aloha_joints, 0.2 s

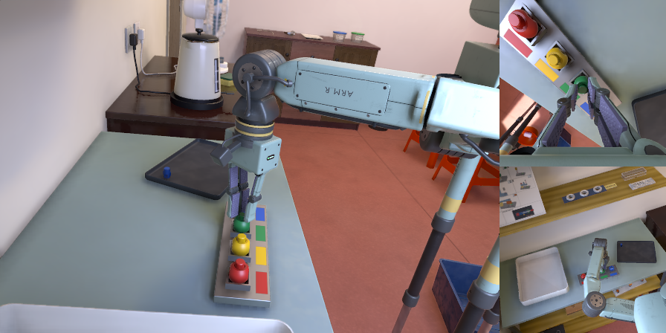R joints -87 109 87 106 71 87 -75, 632 247 66, 0 0 -100, 82 -57 0, 17. Torso joints 559. Camera 579 837 440, 8 -90 -44, -98 -14 11
[-1.511, 1.905, 1.522, 1.854, 1.236, 1.522, -1.310, 0.14, 0.559]

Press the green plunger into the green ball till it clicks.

[-1.511, 1.905, 1.522, 1.854, 1.236, 1.522, -1.310, 0.21, 0.559]
